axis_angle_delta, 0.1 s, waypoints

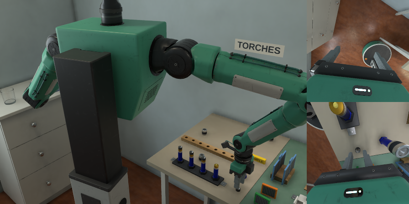R 209 -451 821, 0 1 -100, 96 -27 0, 32. L 453 478 994, 0 0 -100, 0 -100 0, 110. Base. Camera -763 -580 1661, 79 42 -44, 45 -89 -4

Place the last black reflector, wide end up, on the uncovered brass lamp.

right position: 0.0 0.1 -0.7; rotation: -0.16 0.01 0.99 3.0
left position: 0.0 0.1 -0.1; rotation: -0.37 -0.93 0.01 0.1
base: 0.0 0.0 0.0
